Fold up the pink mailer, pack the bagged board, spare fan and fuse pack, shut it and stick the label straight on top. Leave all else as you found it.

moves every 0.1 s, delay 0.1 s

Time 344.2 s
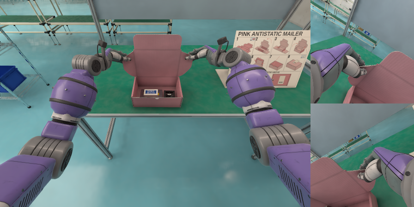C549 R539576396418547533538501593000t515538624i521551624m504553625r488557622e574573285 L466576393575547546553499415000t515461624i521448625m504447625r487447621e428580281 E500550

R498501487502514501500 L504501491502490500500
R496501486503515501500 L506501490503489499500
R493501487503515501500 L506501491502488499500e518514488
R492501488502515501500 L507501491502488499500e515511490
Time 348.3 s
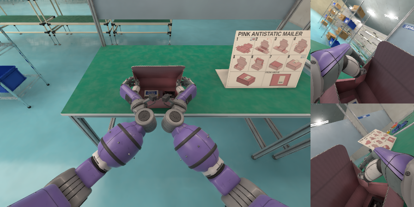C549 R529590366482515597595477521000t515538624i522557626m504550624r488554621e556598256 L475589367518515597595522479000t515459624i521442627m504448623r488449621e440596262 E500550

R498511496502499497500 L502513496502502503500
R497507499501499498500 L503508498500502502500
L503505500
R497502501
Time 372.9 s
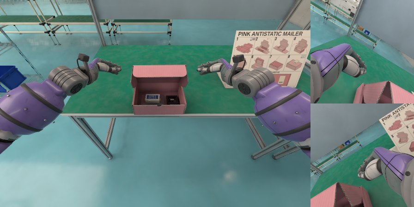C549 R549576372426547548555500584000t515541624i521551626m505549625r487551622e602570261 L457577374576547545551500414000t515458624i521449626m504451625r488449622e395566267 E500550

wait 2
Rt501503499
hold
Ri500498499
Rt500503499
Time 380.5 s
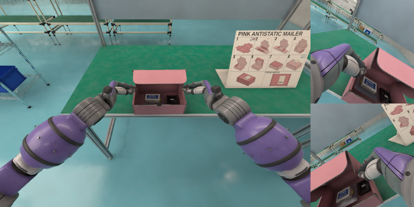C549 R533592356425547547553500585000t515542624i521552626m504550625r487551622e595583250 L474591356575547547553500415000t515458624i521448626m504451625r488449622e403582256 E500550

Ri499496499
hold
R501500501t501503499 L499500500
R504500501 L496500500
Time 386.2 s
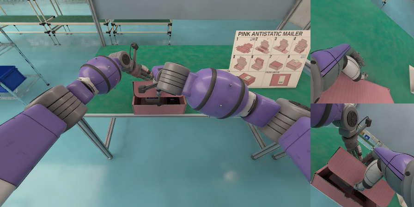C549 R501587354496596528486472595063t515507625i521586626m504585625r487586622e577560292 L499601391587550500532444424021t515471624i521435625m504436625r488436622e440557300 E500550

R501512502 L506501495
R501511503500500500500t501507500
R501509505m500498500
R500508504498500500500i500496500m500497500r500498500
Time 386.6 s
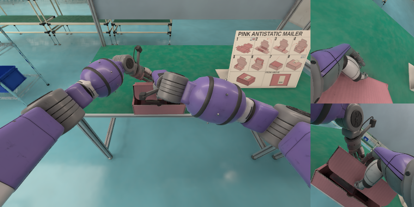C549 R501591355496595531486469594058t515511625i521586626m504584625r487582622e577563291 L502602388587550500532444424021t515471624i521435625m504436625r488436622e438558300 E500550

R500506503
Rt500504499
R501503501t500503499i500499500m500499500
Rt499502500
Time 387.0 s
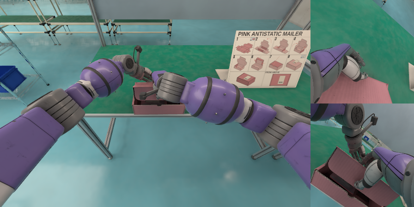C549 R501592356496595530486470594057t515512625i521584626m504583625r487580622e577563291 L502602388587550500532444424021t515471624i521435625m504436625r488436622e438558300 E500550

Rt499501500i500500499
R501505500500500499500t500501500i500499500
R501508499501500500500t500501500i500500501m500500501
R501510498503500500500t500499500i500501501m500501500r500501500
R501511498503500500500t500499500i500502500m500502500r500503500
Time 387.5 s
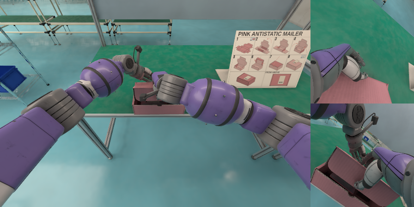C549 R501593355496595531486469594059t516510624i521585626m504584625r487580622e577564290 L502602388587550500532444424021t515471624i521435625m504436625r488436622e438558300 E500550

R501511497503500500500t500498500i500502500m500502500
R501511497503500501500i500502500m500502500r500503500
R501510496t499499500
R501509497501500500500m500501500
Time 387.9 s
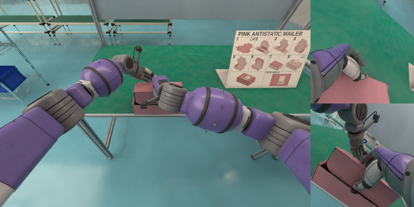C549 R501597354495593536486464592065t516507624i521588626m504587625r487583622e578567287 L502602388587550500532444424021t515471624i521435625m504436625r488436622e438558300 E500550

hold
R500504500t499500500i500502500r500504500
Rt500505500i500499500m500498500r501500500
Rt500508500i500496500m500497500r500499500
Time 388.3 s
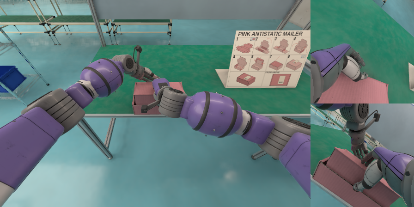C549 R501599353495593537486462592068t516506624i521590626m504588625r487586622e578568286 L502602388587550500532444424021t515471624i521435625m504436625r488436622e438558300 E500550

Rt500507500i500496500m500498500
R500503500501500500500t500502500i500499500m500499500r500501500
R499504498503500500500t500498500i500501500m500501500r500502500e501501498
R499505497503500500500t500496500i500502500r500503500
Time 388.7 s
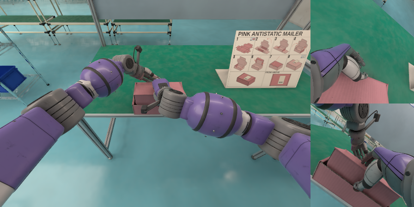C549 R501599353495592539486461591066t516508624i521590626m504588625r487585622e578568286 L502602388587550500532444424021t515471624i521435625m504436625r488436622e438558300 E500550

R500505496t500496500i500503500m500502500r500503500
R500506496t500496500i500503500m500502500r500503500
R500507495t501495500i500504500m500503500r500504500
R500508495t500490500i500505501m500507500r500510499 L498495502
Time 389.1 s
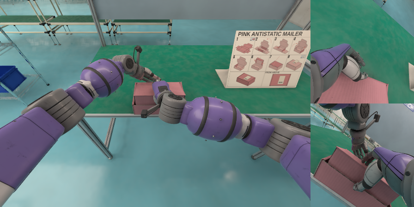C549 R501600352495591541486459590075t515504624i521595625m504593625r487589622e579569285 L502603388587550500532444424021t515471624i521435625m504436625r488436622e438558300 E500550

R500509495t500492500i500506501m501507501r500511499 L494489506
R500511496i500506499m501505501r500511499 L485480507
R501512497m501502501r500503500 L477474506
R500512498499500500500r500499500 L467470503
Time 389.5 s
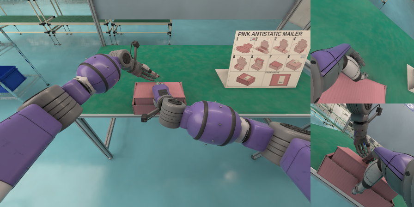C549 R501603350495591541487459590092t515495624i521603625m504602625r487602621e579571284 L498597390587550500532444424021t515471624i521435625m504436625r488436622e437556301 E500550

R500511498i501501500m500499500r500497501 L463468500
R500510499i501500500m500497500 L459471496
R501509499i501499500 L457474492
R501507500m500495501 L456478488e462493487
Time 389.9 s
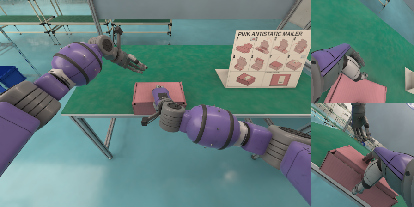C549 R501607349494591541487458590093t515495624i521604625m504603625r487599622e579572282 L482585390586550500533444424021t515471624i521435625m504436625r488436622e426552299 E500550

R500506500i500498501m500494501 L457479486
R500505500 L460482486
R500505500m500493501 L468485489
L480492493
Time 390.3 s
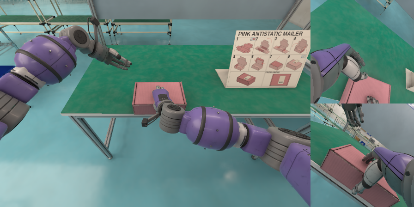C549 R501608349494591541487458590092t515495625i522603625m504602625r487599622e579573282 L466576384586550500533444424021t515471624i521435625m504436625r488436622e411549294 E500550

Ri499499500m500492501 L491497497
L499500500
Rm500492500 L500500501
Rm500492500
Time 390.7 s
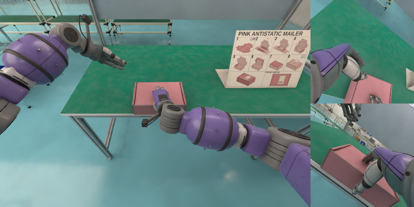C549 R501608349494591541487458590091t515495624i521602625m504601625r487599622e579573281 L462575383587550500532444424021t515471624i521435625m504436625r488436622e408549291 E500550

Rm500491500
Ri500499500
Ri500497500
hold
R501504499
R501505499m500492501
R501506499
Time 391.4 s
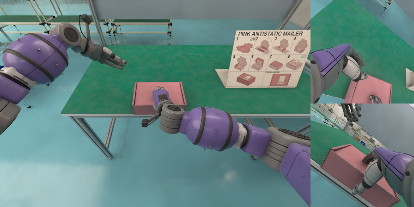C549 R501608349494591542486458590089t515495624i521599625m504599625r487599622e579573281 L462575383587550500532444424021t515471624i521435625m504436625r488436622e408549291 E500550

Re500497501
R501505500i501499500
Rm501491501
Ri501499500
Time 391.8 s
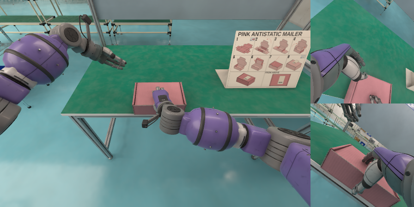C549 R501609349494590542486457589089t515495624i521599625m504599625r487599622e579573282 L462575383587550500532444424021t515471624i521435625m504436625r488436622e408549292 E500550

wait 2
R500502500m500491501
R500498501i499499501
R500495505
R500494509
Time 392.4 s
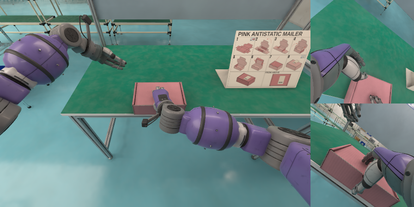C549 R501608349495591541487458590086t515495624i521598626m504595626r487599622e579573282 L462575383587550500532444424021t515471624i521435625m504436625r488436622e408549291 E500550

R500496513
R500498515i500501499m500504500
R500499516m500507499
R500499518m500507499
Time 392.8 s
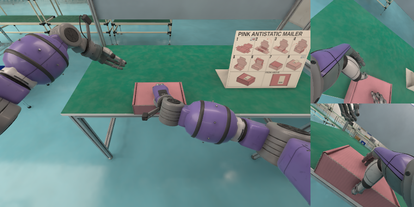C549 R501607355495591540487459590085t515495624i521598626m504593626r487599622e578571284 L462575383587550500532444424021t515471624i521435625m504436625r488436622e408549291 E500550

R500500520
R500500521e494494509
R500499520t499501500e494493509
R500500517
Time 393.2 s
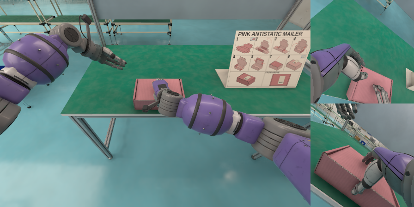C549 R501607363495591540487459590089t515495624i521599625m504598625r487599622e575569286 L462575383587550500532444424021t515471624i521435625m504436625r488436622e408549291 E500550

R500496508
R500490498t500502500
R500477490t500501500
R500465487
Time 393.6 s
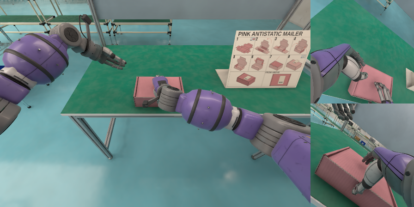C549 R501604365495591540487459590087t515496624i521599625m504598625r487599622e574568288 L462575383587550500532444424021t515471624i521435625m504436625r488436622e408549291 E500550

R500469490t500499500e507488505
R500484495
hold
hold
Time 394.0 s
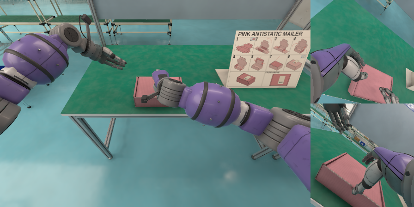C549 R501594361495591540487459590088t515495624i521599625m504598625r487599622e577564289 L462575383587550500532444424021t515471624i521435625m504436625r488436622e408549291 E500550

hold
E489497
E463488
E427476
E395465
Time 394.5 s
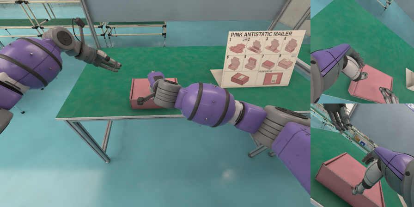C548 R492594361492591540480459589088t515495624i521599625m504598625r487599622e573564294 L452575380586550506537444426021t515471624i521435625m504436625r488436622e404549285 E496548

E376459
E376459
E394465
E427475
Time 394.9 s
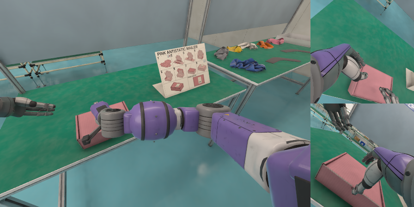C539 R434597341474591532441459570088t515495624i521599625m504598625r487599622e536567320 L389578339574550545568444452021t515471624i521435625m504436625r488436622e391552233 E468539

hold
hold
hold
hold
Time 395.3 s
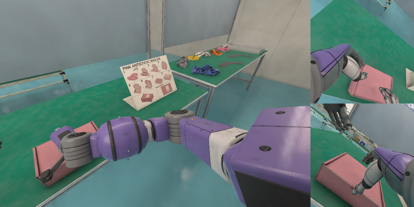C535 R414598326469591526429459558088t515495624i521599625m504598625r487599622e519568325 L371579316564550558575444465021t515471624i521435625m504436625r488436622e393553212 E457535

hold
hold
R500484500t500502500i500498500m500498500 L500481500
R501467502500498500500t500507500i500492500m500493500r500494500 L500463500
R503454511500493501500t500512500i500487500m500488500r500489500 L500451500
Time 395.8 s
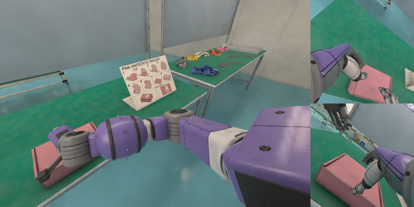C535 R414594326469591526429459557086t515496624i521597625m504597625r487599622e519568325 L371574316564550559575444466021t515471624i521435625m504436625r488436622e393552212 E457535

R507453520500488502500t500512500i500487500m500488500r500489500e520469520 L501454500
R509449527501485503500t500512500i500487500m500488500r500489500e528463521 L500451500
R510452528501483502500t500511500i500487500m500488500r500489500 L500454500
R510450530501482502500t500511500i500488500m500488500r500488500 L500452500
